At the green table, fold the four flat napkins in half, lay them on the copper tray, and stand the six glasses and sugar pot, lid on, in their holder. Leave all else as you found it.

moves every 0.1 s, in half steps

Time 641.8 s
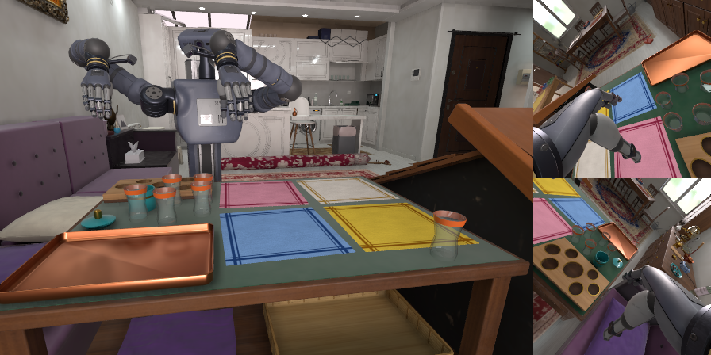C516 R376512480500600500538500407096t515488623i521606624m504606625r487607622l472604602e315461564 L473512450500600500462500593096t515512623i521394624m504394625r487393622l472396602e519493525

R500502500 L500502500t500499500i500501500m500501500r500501500
L506504505t500497501i500502501l500501500
L517506511500502500500t500488503i500507502m500506500r500504500l500502501
L530510516499504502500t500498501i500502501m500503500r500503500l500502501
R502502501 L541512522499506502500t499500500i500501500m500501500r500501500l500499500
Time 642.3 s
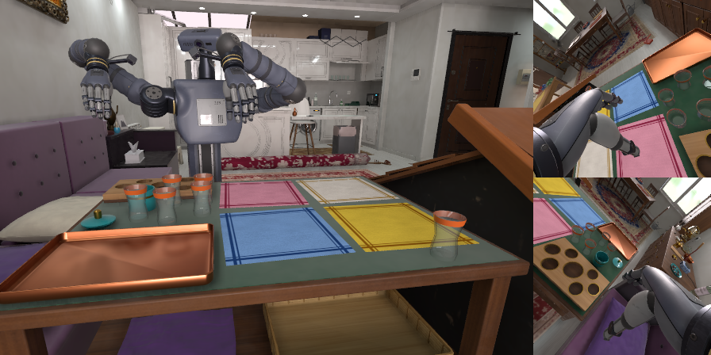C516 R376512480500600500538500407096t515488623i521606624m504606625r487607622l472604602e315461564 L478513453500600500464500593092t515506625i521399626m504398625r488397622l472398603e524495527

L550514527500508503500t500501500i500499500m500501500r500504500l500503502
L556516532500508503500t500490502i500506501m500503500r500507500l500506503
L561518536500510503500t500497500i500504500m500504500r500503500l500501501
L561518536500510503500t500499499i500504499m500505500r500504500l500502501
L562518534500508500500t500502498i500501499m500505500r500505500e556510545
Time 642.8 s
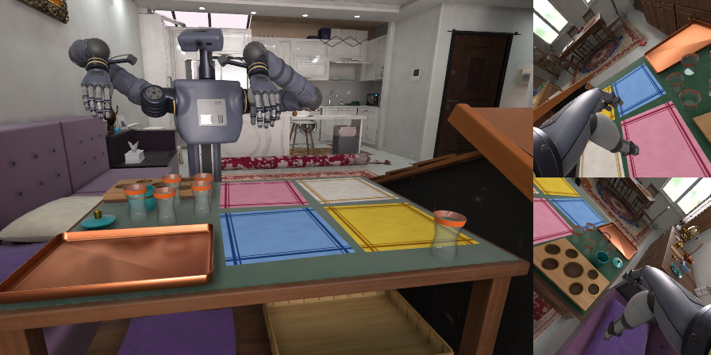C516 R376512480500600500538500407096t515488623i521606624m504606625r487607622l472604602e315461564 L492517461497600499472500596085t515502625i521404626m504402625r488402622l472400605e540502537

L561516533500508500500t500498499i500504500m500505500l501506503
L560516534500510503500t500496500i500506500m500505500r500505500l501507503
L562518534500510503500t500494500m500505500r500505500l500503501
L562520534500508503500t500494500i500504500m500505500r500505500l500504502
L559524532500508503500t500494500i500505500m500505500r500505500l500504501
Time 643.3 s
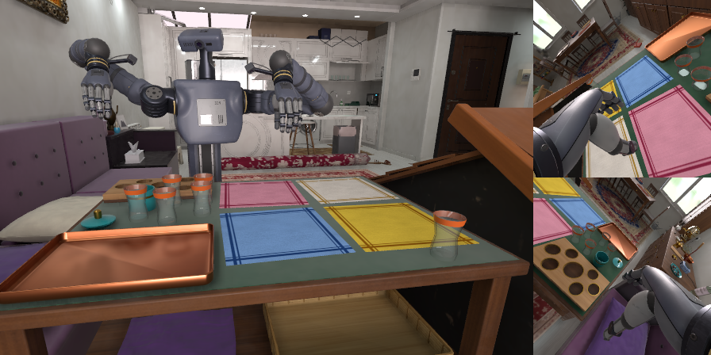C516 R376512480500600500538500407096t515488623i521606624m504606625r487607622l472604602e315461564 L509521470496600499480500598072t515497624i521410625m504410625r488411622l472407608e555507551

L556532529500510503500t500495500i500505500m500505500r500505500l500508501
L551542525499510502500t500495500i500505500m500505500r500505500
L539554518499508502500t500495500i500505500m500505500r500504500
L528564510t500494500i500503500m500501500l500501500
L517568501t501481498i500510499m500505499e508520522
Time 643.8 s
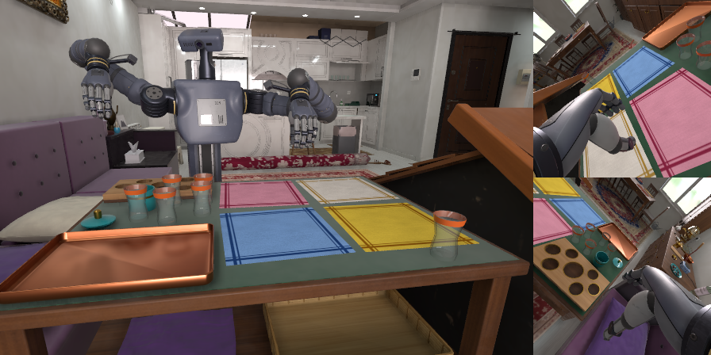C516 R376512480500600500538500407096t515488623i521606624m504606625r487607622l472604602e315461564 L522536476494600499487500599055t515488624i521418625m504416625r488417622l472415609e562516565

L505572494t500493500i500504500m500503500
L498568493t500504500i500498500m500501500
L498562493
L498548493
L498536496i500499500
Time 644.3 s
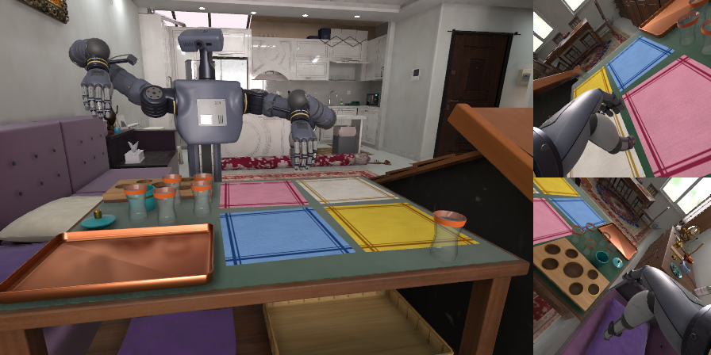C516 R376512480500600500538500407096t515488623i521606624m504606625r487607622l472604602e315461564 L522551474494600499487500599054t515487624i521418625m504418625r488418622l473416609e562522567

L500524497
hold
L500504500
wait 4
L499504502
hold
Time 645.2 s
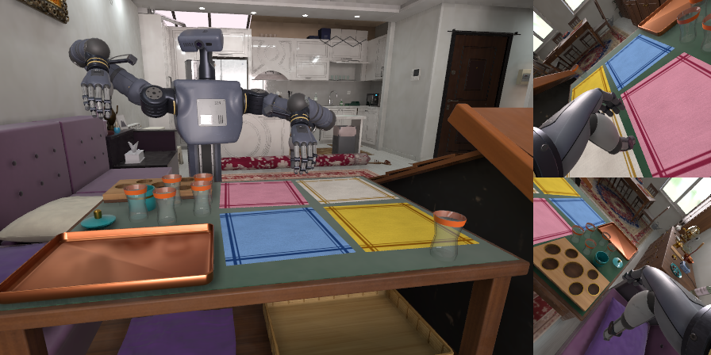C516 R376512480500600500538500407096t515488623i521606624m504606625r487607622l472604602e315461564 L522554474494600499487500599055t515488624i521418625m504418625r488418622l473416609e562524567

hold
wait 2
R498504499501500498500
R500506497501502496500e492510494
R499510494502504494500e486520489
R498514493505506491500e482530484
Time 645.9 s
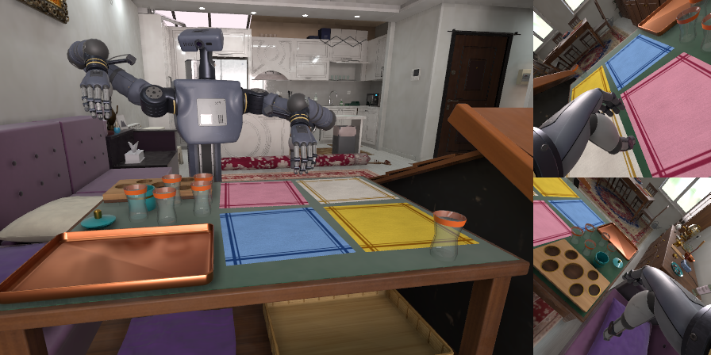C516 R376513479503600501536500407096t515488623i521606624m504606625r487607622l472604602e313463562 L522554474494600499487500599055t515488624i521418625m504418625r488418622l473416609e562524568

R500518490506506489500e479538478
R502520488507506488500e477544471
R504524485508508486500e476552466
R508528483510508485500e477560459
R515532481512508484500e479566450
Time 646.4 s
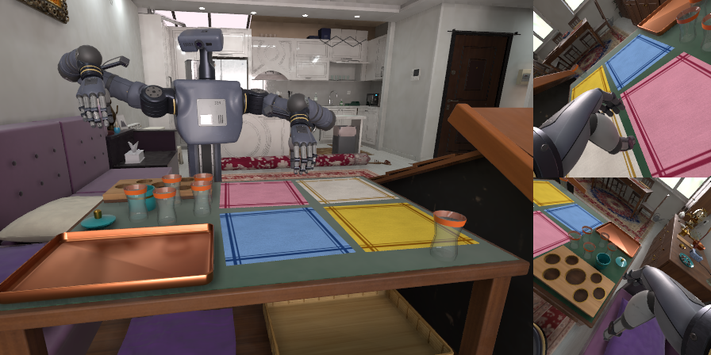C516 R377519476516598508530503405096t515488623i521606624m504606625r487607622l472604602e307477554 L522554474494600499487500599055t515488624i521418625m504418625r488418622l473416609e562524568

R522534479512506484500e486564443
R530536478514506486500e493566435
R539536477514506488500e500570426
R550538476513504490500e508570419
R560536476515504491500e517570411
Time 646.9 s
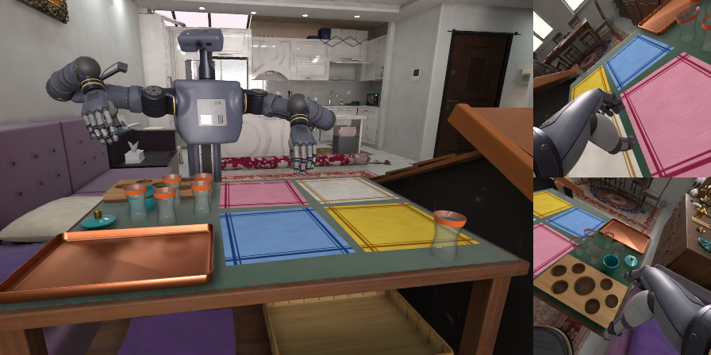C516 R387528470529594520526513404096t515488623i521606624m504606625r487607622l472604602e306496535 L522554474494600499487500599055t515488624i521418625m504418625r488418622l473416609e562524568

R569532478513504493500
R576530481512502497500
R583528482512500502500e554548403 Le501494498
R589522484508500503500e563532404
R593514489505500507500e569520409
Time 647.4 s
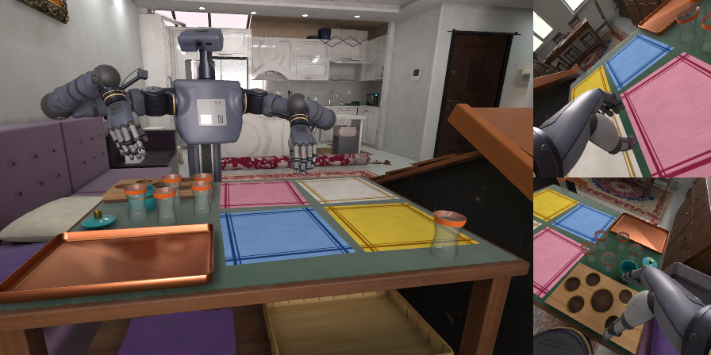C516 R409535465531590530524523406096t515488623i521606624m504606625r487607622l472604602e318510509 L522554474494600499487500599055t515488624i521418625m504418625r488418622l473416609e562524568

R595512496504500508500e580514412
R595506499500500510500e585500419
R593502502496500512500e588492427
R589496504492502514500e589486436
R585494509489502514500e590478444 L500502500
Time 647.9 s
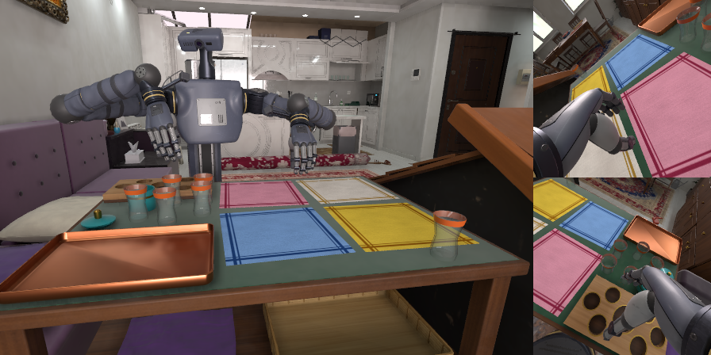C516 R435536465521593529521525405096t515488623i521606624m504606625r487607622l472604602e342511488 L522554474494600499487500599055t515488624i521418625m504418625r488418622l473416609e562523568

R578492511487502513500e590470454
R573490512486504512500e587468461
R566488514484504510500e584464472
R558488513483502509500e577464480
R551486513483502509500e568468485
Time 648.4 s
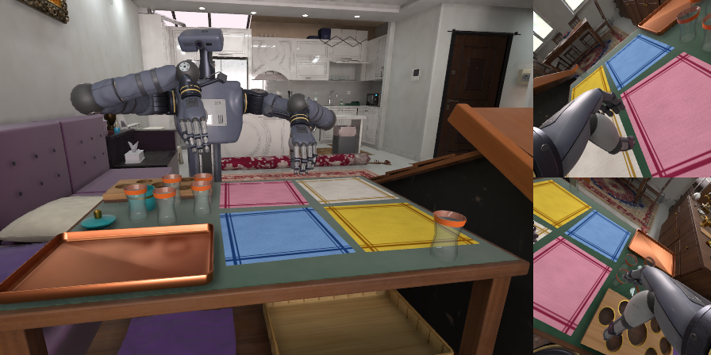C516 R452533467512598517517515402096t515488623i521606624m504606625r487607622l472604602e366502478 L522554474494600499487500599055t515488624i521418625m504418625r488418622l473416609e562524567

R543488514484504508500e561470490
R536492513486504504500e551476494
R528492510489502504500e538478497
R522494507490500503500e531480499
R515496504493502502500e518484499
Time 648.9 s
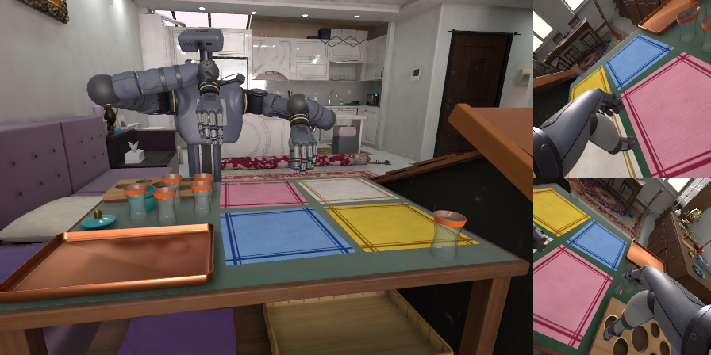C516 R463530470506600502513501401096t515488623i521606624m504606625r487607622l472604602e379497477 L522554474494600499487500599055t515488624i521418625m504418625r488418622l473416609e562523567

R506500502
hold
hold
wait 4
R500504500
hold
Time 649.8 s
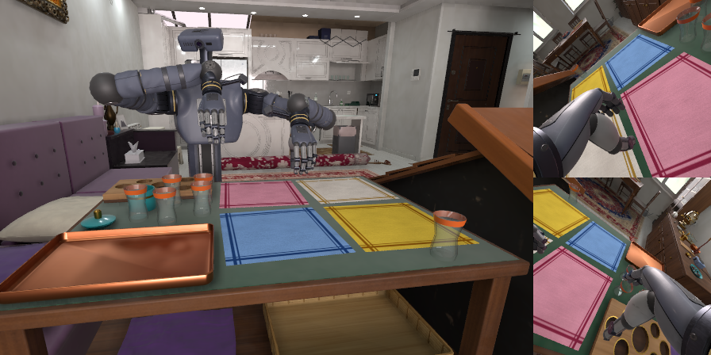C516 R464530470506600501513500401096t515488623i521606624m504606625r487607622l472604602e380496477 L522554474494600499487500599055t515488624i521418625m504418625r488418622l473416609e562523567

hold
R502508501t500501501i500499501m500498500r500498500l500499501
R503516500498500499500t500510501i500490501m500490500r500490500l500493504 L500504500
R503522500t500512501i500487501m500488500r500488500l500492504 L500506500
R502528497t500515501i500487500m500488500r500488500l501492504 L498506499
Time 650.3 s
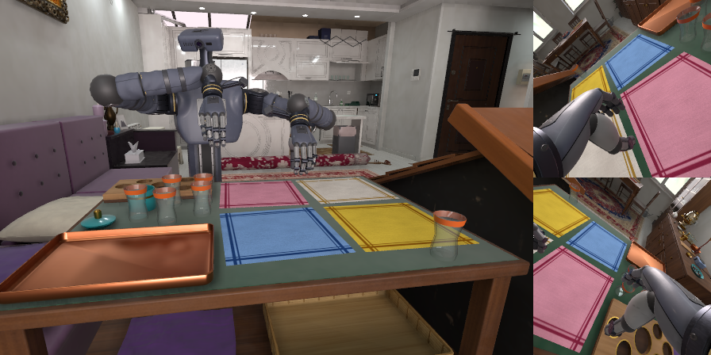C516 R465532470506600500513500401085t515497624i521596625m504598625r488598622l472599605e380497477 L522554474494600499487500599055t515488624i521418625m504418625r488418622l473416609e562524568

R504534498t500513500i500488500m500488500r500488500l501492503 L498506499498500499500
R505538497497498500500t500511500i500490500m500488500r500488500l500492503 L498508499
R507540498t500506500i500495500m500495500r500495500l500491502 L500508500
R507538498t500503500i500497500m500495500r500496500l500493501 L498508499
R505538497498502499500t500509500i500495500m500498500l500496500 L498508499
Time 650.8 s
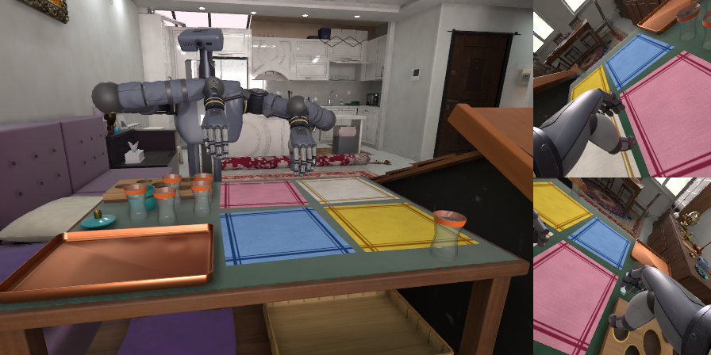C516 R466541469506600499514499401058t515510624i521583625m504585625r488585622l472586609e381503476 L522555474494600498487501599055t515488624i521418625m504418625r488418622l473416609e562524568

R504540495t500501500i500499500 L498508499498500499500
R504540495498500499500t500509499i500495499m500497499e500508500 L498510499
R504538495t500497500i500502500m500499500 L498512499
R504536495i500502500 L498514499
R502538494 L497514498
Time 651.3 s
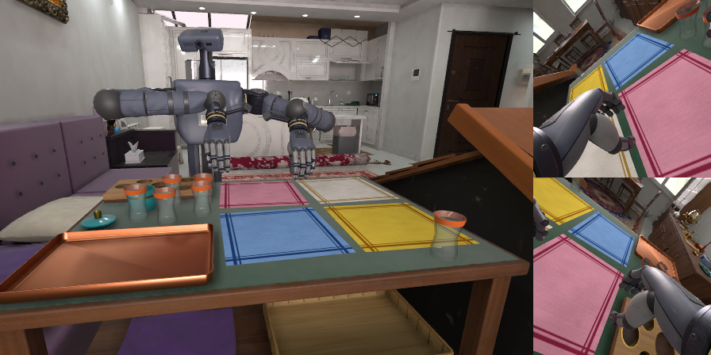C516 R467552468507600498513497401052t515514624i521581625m504581625r488583622l472584609e381507476 L521558473495600497487502599055t515488624i521418625m504418625r488418622l473416609e561526568

R501540493 L497516498
R501538493t500499500 L497520498
R501538493 L497522498
R501538493 L498524496
R501536493 L500526497
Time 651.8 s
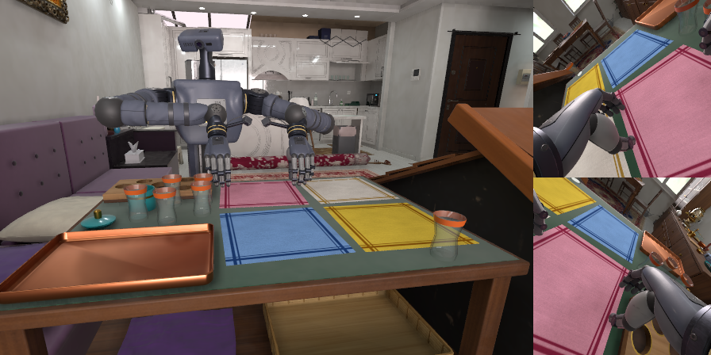C516 R468563466507600498513498401054t515512624i521582625m504582625r488583622l472584609e381513477 L520563472495600498487502599055t515488624i521418625m504418625r488418622l473416609e560528567

R501530496 L500526497
R501522498 L500522497
R500518500 L501518498
hold
R500506500
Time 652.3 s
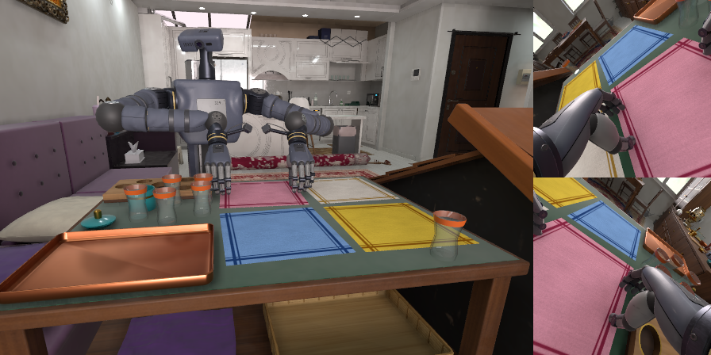C516 R468567465507600498513497401054t515512624i521582625m504582625r488583622l473585609e381516477 L521568472495600498487502599055t515488624i521418625m504418625r488418622l473416609e560530567

L498502499
hold
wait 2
L500502500499500502500
R503504500
R507504501 L503504500499498502500
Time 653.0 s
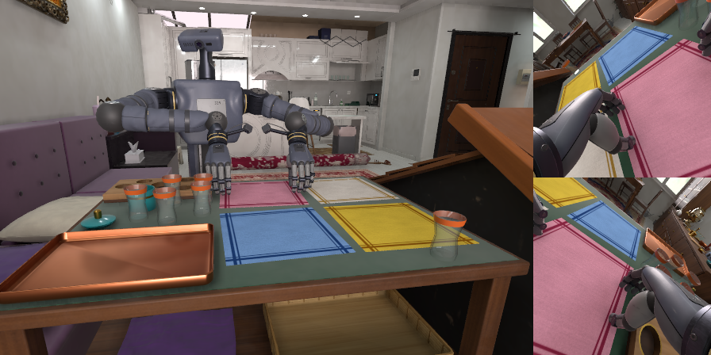C516 R468568465506600498513497401054t515512624i521582625m504582625r488583622l473585609e382516477 L520568472494600497487502599055t515488624i521418625m504418625r488418622l473416609e560530568

R510504500502500501500e511490499 L504504501499498504500
R509506502l500499500e511490499 L504504501499500504500
R509506502 L504502501
R506506502 L503502500
R503504500 L503502500
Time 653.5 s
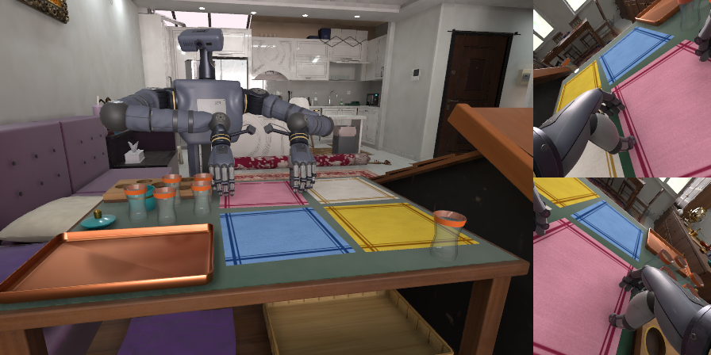C516 R470569465506600498513498401054t515512624i521582625m504582625r488583622l473584609e384516477 L521568472492600496487503599055t515488624i521418625m504418625r488418622l473416609e560531569

hold
hold
R502502501
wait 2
R500504500 L500504500
R500508500 L498508499
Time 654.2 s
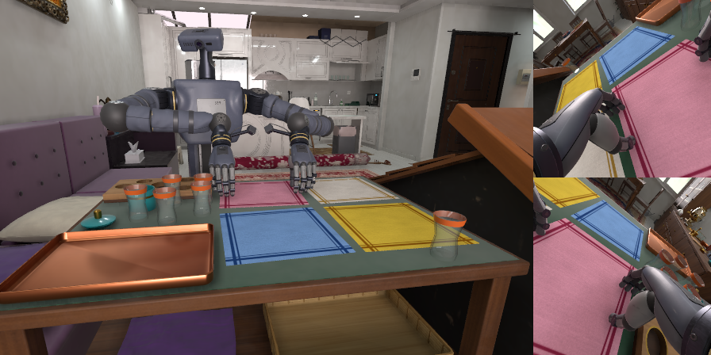C516 R471569465506600498513498401054t515512624i521582625m504582625r488583622l473584609e385516477 L522568472492600496487503599055t515488624i521418625m504418625r488418622l473416609e560531569

R500508500 L497510500
R500510500 L499510502
L500510500
L500512500
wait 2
Rt501499500 Lt501501501
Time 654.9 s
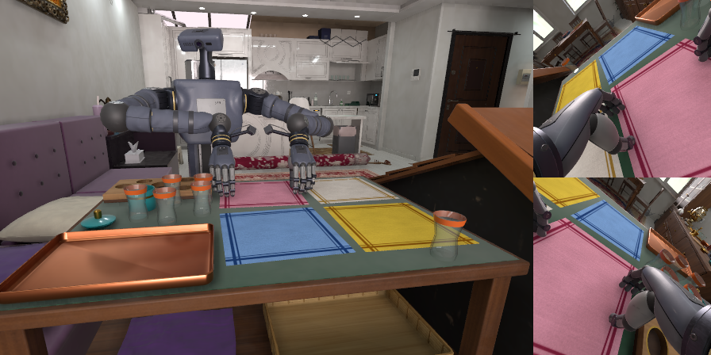C516 R471569465506600499513498401055t515512624i521582625m504582625r488583622l473584609e385516477 L521569472492600496487503599054t515488624i521418625m504418625r488418622l473416609e560531569

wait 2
Rt501500500r500497500l500497500 Lt501500500r500503500l500503500
Rt501511500i500495500m500497500r500494500l500494500 L500512500t501493499i500504500m500502500r500506500l500506500
Rt501521497i500489499m500494499 Lt500498500i500502500r500502500l500501500
Rt502529494i500485498m500492498r500496500 L500510500t501489499i500505500m500503500r500504500l500503500
R500508497i500488498m500492498r500495500l500496500 L501510498t501497500i500502500m500503500r500501500l500501500
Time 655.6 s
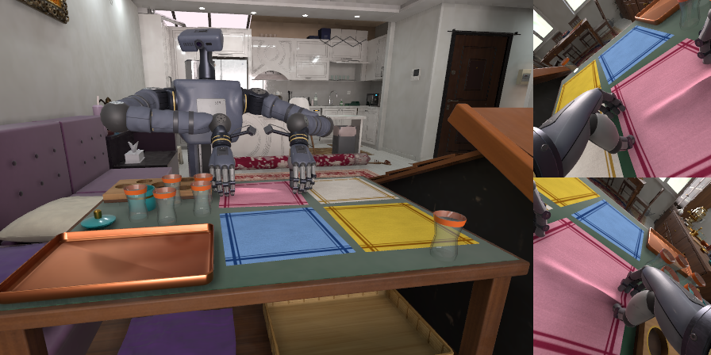C516 R471569465506600499513498401029t516530622i521571624m504577624r488577622l473578609e385516477 L521569472492600497487502599051t514486624i521421625m504420625r488422622l472419609e560531569

Rt501508499m500493500r500492500l500493500 Lt501492500i500504500m500502500r500504500l500504500
R500508500t500497503i500499501m500494501r500492500l500492500 Lt502481497i500509499m500504499r500504500l500504500
Rt499492503r500494500l500494500 Lt502474495i500512498m500506499
R500510500t499493502r500495500l500495500 Lt500502500i500497500m500500501r500497500l500497500
Rm500497501r500496500l500496500 Lt499514502i500492501
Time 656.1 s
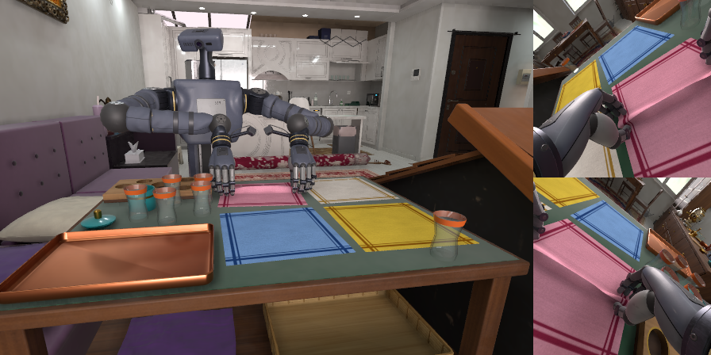C516 R471570465506600498513497401020t516533622i521566624m504570624r488566622l473568609e385516477 L521569472492600496487503599031t516472623i521428625m504426624r488425622l472422609e560531569

R500502500500500500500t500496502 L500502500t499516503m500496501
Rt500497501i500501500 Lt499510502
Ri500500501m500498500r500499500l500499500 Lt500507501
Rt500501500i500499500m500498500r500499500l500498500
Lt500506500m500501500
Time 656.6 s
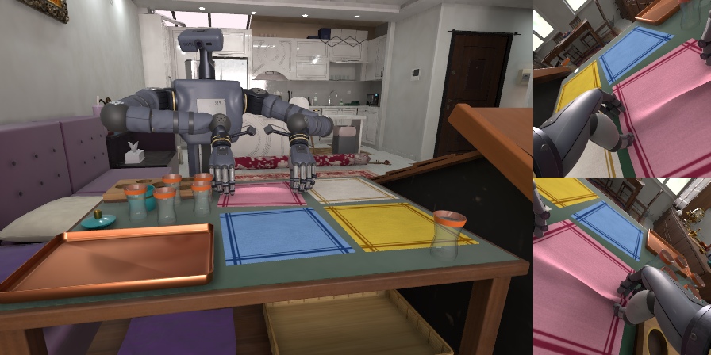C516 R471569465506600497513497401022t516530623i521567625m504568625r488564622l473566609e385516477 L521569471492600496487503599045t515483624i521423625m504422625r488422622l472420609e560531569

Rt500499501r500499500
Rr500499500 Lt500505500
Ri500501501
R500506500m500499500r500499500 Lt500501500r500503500l500503500
Rt500497500r500501500l499501500 L500508500t500494500i500503500m500501500r500506500l500506500
R500508500t500496501i500501500m500501500r500504500l499504500 L500510500t500499500i500501500m499500500r500502500l500502500
Rt500495501r500506500l500506500 Lt500492500i500503500m500502500r500503500l500503500
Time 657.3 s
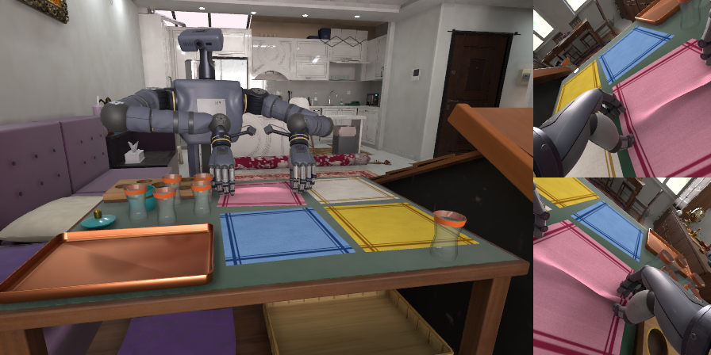C516 R471569465506600497513497401021t515531623i521567625m504567625r488564622l472566609e385516477 L521569472492600496487503599045t515484624i521425625m504423625r488427622l472424609e560531569

R500510500t499494501i500501500 Lt501486498i500506499m500504499r500502500l500502500
Rt499493501 Lt501487498r500503500l500503500
Rt499492501 Lt501491499m500503500r500503500l500503500
Rt499491502m500501501 L501510498t500498500i500501500r500504500l500504500
R500510500t500496501i500499500r500496500l500496500 Lt500500501
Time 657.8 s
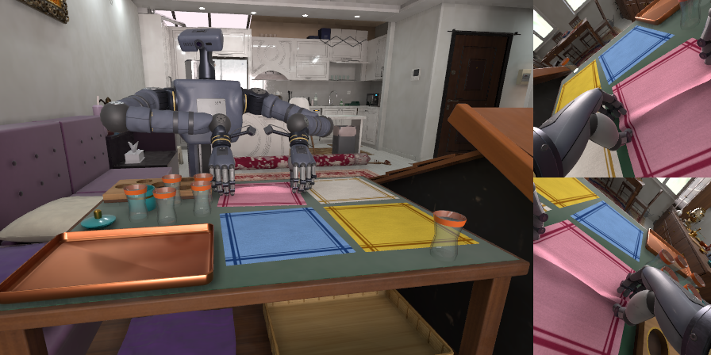C516 R471569465506600497513497401022t515530623i521567625m504567625r488568622l473570609e385517477 L521569472492600496487503599031t516475623i521430624m504428625r488431622l472428609e560531569

Rt500503500i500496499m500499500r500494500l500494500 L500510500t500501501i500499501r499500500l500500501
R502512501t501510497i500493498m500498499 Lt500503501i500497501m500499501r500496500l500496500
Rt501512497i500493498m500497499 Lt500505501i500496501r500494500l500494500
Rt501509498l500498500 Lt500506501m500498500
Rt500501500i500500501r500499500 Lt500507501
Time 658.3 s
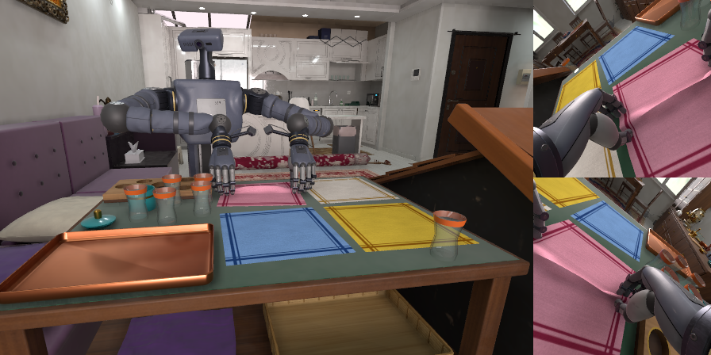C516 R471570465506600497513496401007t516540621i521560623m504565624r488562622l473564609e385517477 L521569471492600496487503599034t515476624i521427626m504427625r488427622l472424609e560531569

Rt499496501m500499501r500498500l500498500
Rt499495502i500502501 Lt499508501
Rt500496501 Lt500503501i500501500r500503500l500503500
Rt500496502i500502501m500500501r500501500l499501500 Lt500494499i500505499m500502500r500506500l500506500
Rt499493502i500502501r500503500l499503500 Lt501486497i500509498m500504499
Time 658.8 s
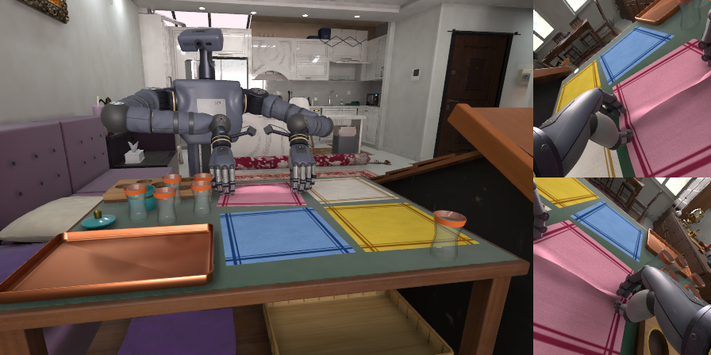C516 R471570465506600497513496401012t516537622i521562625m504565624r488561622l473563609e385517477 L521569471492600496487503599034t515476624i521428625m504426625r488429622l472427609e560531569

Rt499493502i500503501r500504500l500504500 Lt502481495i500511498m500506499
Rt499494502i500501500m500498501r500502500l500502500 Lt502479494i500510498m500506499r500502500l500502500
Rt499494502 Lt502479491i500512496m500509498r500503500l500503500
R499510502t499493502m500498501 Lt501489496i500508498m500507499r500504500l500505500
Rt499493502 L502510501t500500501i500503500m500503500r500504500
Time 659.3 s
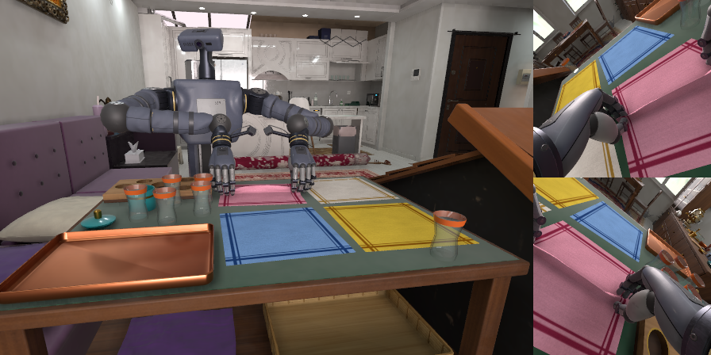C516 R471569464506600497513496401014t515535624i521563625m504563625r488564622l472566609e385517477 L521570471492600496487503599000t517453618i521440623m504436623r488434622l472432609e560531569

Rt499492501 Lt499505503i500501500m500500501r500504500l501504500
R499510504t499492501 Lt499507504i500501501r500505500l501504500
Rt499492501 L499512502t499508504i500499501m500499502
Lt499507502i500498501r500503500l500502500
Lt500505502r500503500l500502500
